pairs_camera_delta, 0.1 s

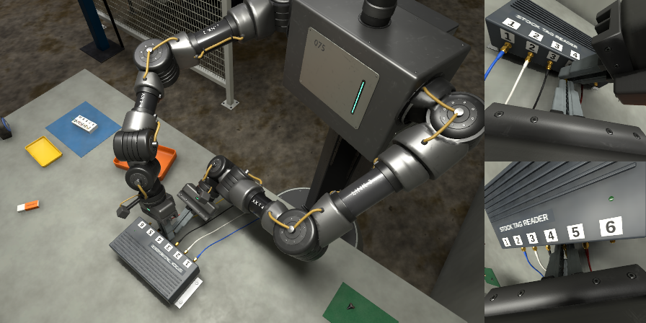R -207 204 948, 19 85 50, -71 -23 66, 8. L -186 188 960, -64 77 4, -76 -64 14, 2. Base. Camera 1786, 0 -59 -81

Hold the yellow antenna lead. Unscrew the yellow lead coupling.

R: position x=+2 y=+3 z=+1 rotation rx=+15.9 ry=-16.0 rz=+11.6 grip=-8 | L: position x=+0 y=+1 z=+0 rotation rx=+0.1 ry=+0.0 rz=+0.0 grip=-1 | base forward=+0 left=+0 turn_left=+0.0
